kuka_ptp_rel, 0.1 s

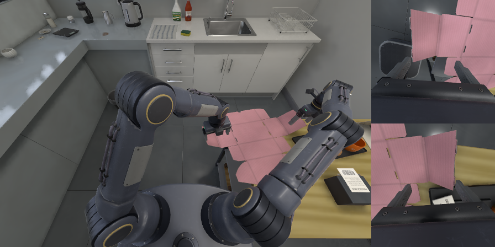R joints 42 58 2 28 -15 84 -53, 501 -638 95, -2 6 -100, 20 -98 -6, 100. L joints -49 54 -7 89 -5 43 59, 406 -160 111, 5 -18 -98, 19 -96 18, 100. Torso joints 552. Base. Head 0 54. Camera 47 -4 716, 58 0 -81, 0 -100 0

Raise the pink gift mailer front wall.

R: PTP_REL {A1 -0.98, A2 -3.77, A3 0.02, A4 5.77, A5 -0.28, A6 -2.12, A7 0.03}
L: PTP_REL {A1 0.05, A2 -1.91, A3 0.40, A4 0.69, A5 -0.89, A6 1.47, A7 -1.97}
